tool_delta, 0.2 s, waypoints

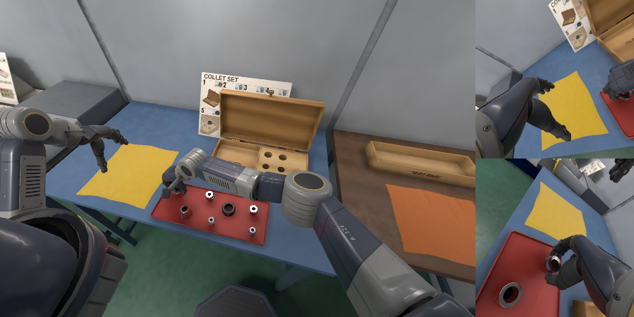R -227 603 369, 0 100 0, -88 0 48, 37, tips 15 21 124, 24 73 125, 7 73 126, -10 41 66, -22 39 59. L -392 430 392, 0 100 0, -10 0 -100, 96, tips 15 12 123, 21 -106 124, 4 -106 125, -13 -107 122, -28 -104 102. Base. Head 14 49. Camera 646, 0 75 66, 100 0 0

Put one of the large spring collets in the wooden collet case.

R500500500500500500482t502519495i499488497m499488496r500500497l501500497 L500500500 B500500500
